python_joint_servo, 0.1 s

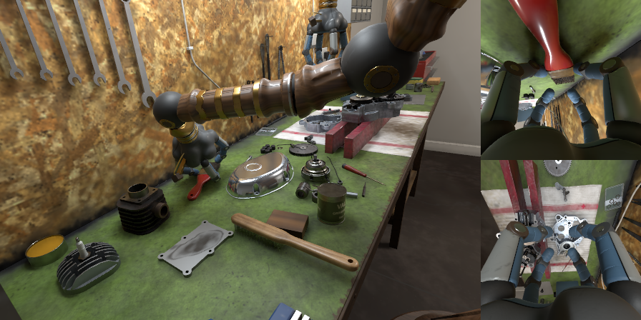R joints -43 63 90 111 -63 -100 -19, 612 -355 267, 2 2 -100, 68 -73 0, 49, tips 0 -34 179, 35 0 179, 0 35 179, -35 0 179. L joints -27 31 52 64 14 -80 -144, 798 113 35, 29 -55 -79, 57 76 -32, 58, tips 0 45 178, 41 -6 177, 0 -33 175, -33 0 175. Torso joints 575. Camera 217 641 387, 59 -70 -41, -79 -61 -10
right.servo_j([-0.750, 1.104, 1.572, 1.941, -1.100, -1.738, -0.330])
right.gripper.move(0.049)
right.move_thumb(0.000, -0.034, 0.179)
right.move_index(0.035, 0.000, 0.179)
right.move_middle(0.000, 0.035, 0.179)
right.move_ring(-0.035, 0.000, 0.179)
left.servo_j([-0.473, 0.543, 0.909, 1.121, 0.247, -1.400, -2.521])
left.gripper.move(0.058)
left.move_thumb(0.000, 0.045, 0.178)
left.move_index(0.041, -0.006, 0.177)
left.move_middle(0.000, -0.033, 0.175)
left.move_ring(-0.033, 0.000, 0.175)
torso.move(0.575)

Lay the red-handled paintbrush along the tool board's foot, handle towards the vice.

right.servo_j([-0.750, 1.104, 1.571, 1.942, -1.100, -1.738, -0.330])
left.servo_j([-0.403, 0.587, 0.862, 1.031, 0.246, -1.411, -2.650])
left.gripper.move(0.045)
left.move_thumb(0.000, 0.037, 0.176)
left.move_index(0.035, 0.007, 0.175)
left.move_middle(0.000, -0.034, 0.175)
left.move_ring(-0.034, 0.000, 0.175)
